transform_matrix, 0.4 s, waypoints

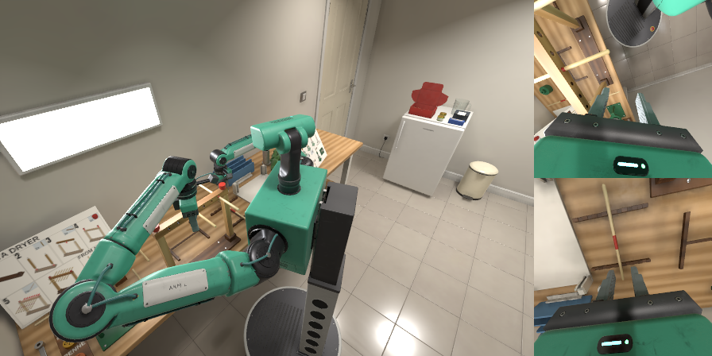R 499 -260 1016, 0 0 -100, 34 94 0, 29. L 322 191 1271, -1 1 -100, -64 77 1, 50. Base. Camera -123 635 1865, 30 -75 -59, -93 -36 -2
right matrix: -0.941 0.339 -0.004 0.499 0.339 0.941 0.001 -0.260 0.004 0.000 -1.000 1.016; gripper: 0.029
left matrix: -0.766 -0.643 -0.009 0.322 -0.643 0.766 0.009 0.191 0.001 0.012 -1.000 1.271; gripper: 0.050
base: 0.000 0.000 0.000

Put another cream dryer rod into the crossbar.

right matrix: -0.941 0.339 0.000 0.509 0.339 0.941 0.000 -0.283 0.000 0.000 -1.000 0.901
left matrix: -0.766 -0.643 -0.009 0.322 -0.643 0.766 0.008 0.192 0.002 0.012 -1.000 1.271
